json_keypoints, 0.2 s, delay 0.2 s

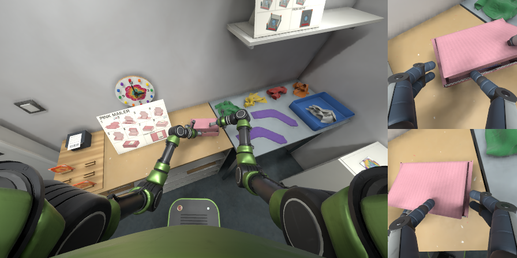R 658 -154 903, 38 27 -88, 22 -96 -20, 66, tips 0 -43 146, 12 40 147, -12 40 147. L 630 9 885, 69 -14 -71, -33 -94 -13, 66, tips 0 43 145, 12 -40 146, -12 -41 146. Base. Camera 104 1 1686, 55 1 -83, 1 -100 0
{"right": {"points": [612.3, -186.3, 1009.4, 648.9, -112.8, 911.9, 667.6, -195.2, 894.9], "thumb": [0.0, -43.0, 145.9], "index": [11.5, 40.2, 146.5], "middle": [-11.5, 40.2, 146.5]}, "left": {"points": [547.9, 25.4, 970.7, 616.1, -31.9, 879.5, 644.3, 49.0, 890.7], "thumb": [0.0, 43.0, 145.1], "index": [11.5, -39.7, 146.1], "middle": [-11.5, -41.2, 146.4]}, "base": [0.0, 0.0, 0.000]}

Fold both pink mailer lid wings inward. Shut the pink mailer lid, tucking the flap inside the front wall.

{"right": {"points": [612.6, -179.8, 1007.7, 646.5, -113.4, 905.0, 666.2, -192.6, 893.4], "thumb": [0.0, -39.3, 145.0], "middle": [-11.5, 40.3, 146.6]}, "left": {"points": [544.1, 27.3, 973.2, 611.8, -29.6, 882.1, 640.3, 47.7, 892.8], "thumb": [0.0, 39.0, 146.1], "index": [11.5, -41.0, 146.1], "middle": [-11.5, -41.0, 146.5]}, "base": [0.0, -0.1, 0.000]}
